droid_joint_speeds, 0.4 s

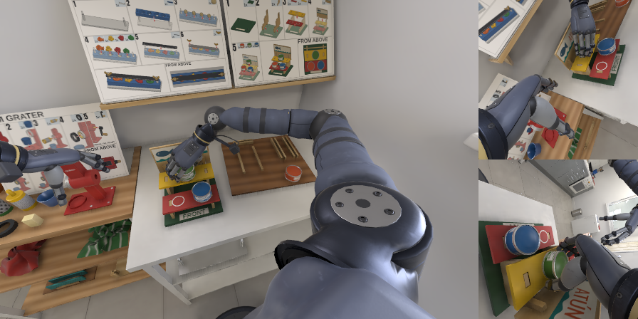R joints 68 63 -74 100 109 -53 -83, 542 -231 120, 42 7 -91, -17 99 0, 71, tips 15 3 124, 21 90 125, 4 90 125, -13 90 122, -28 92 108. L joints 80 23 -68 78 88 -70 -18, 608 17 213, 0 0 -100, -37 93 0, 96, tips 15 12 123, 21 -106 124, 4 -106 125, -13 -107 122, -28 -104 102. Torso joints 736. Base. Head -45 44. Camera 108 -58 591, 51 -51 -70, -71 -71 0

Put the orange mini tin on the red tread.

[0.08, 0.15, 0.09, 0.19, 0.06, -0.12, 0.11, 0.26, 0.000, 0.000, 0.000, 0.000, 0.000, 0.000, 0.000, 0.000, 0.000, 0.000, 0.000, 0.000, 0.000, 0.000, 0.000, 0.00, 0.00, 0.00, 0.00, 0.00, 0.00, 0.00, 0.00, 0.000, 0.000, 0.000, 0.000, 0.000, 0.000, 0.000, 0.000, 0.000, 0.000, 0.000, 0.000, 0.000, 0.000, 0.000, 0.000, 0.000, 0.000, 0.000, 0.00, 0.00]
